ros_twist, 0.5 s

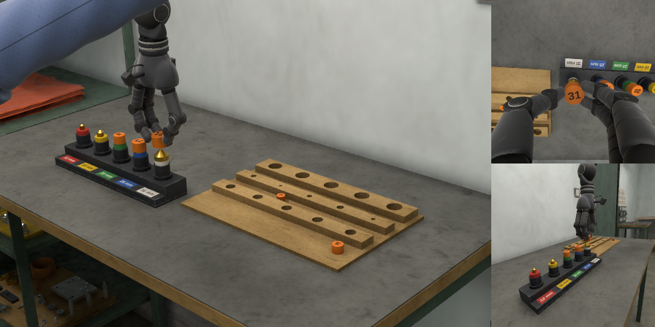R 626 -72 142, 0 4 -100, -12 99 4, 25, tips 0 -24 175, 15 22 178, -15 23 177. Camera -223 -1445 751, 57 72 -39, 78 -63 -4

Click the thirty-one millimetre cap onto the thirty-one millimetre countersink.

twist: {linear: {x: -0.001, y: 0.002, z: -0.021}, angular: {x: 0.00, y: 0.00, z: 0.00}}
gripper: {position: 0.010}
thumb: {thumb_x: 0.000, thumb_y: 0.000, thumb_z: 0.000}
index: {index_x: 0.000, index_y: 0.000, index_z: 0.000}
middle: {middle_x: 0.000, middle_y: 0.000, middle_z: 0.000}
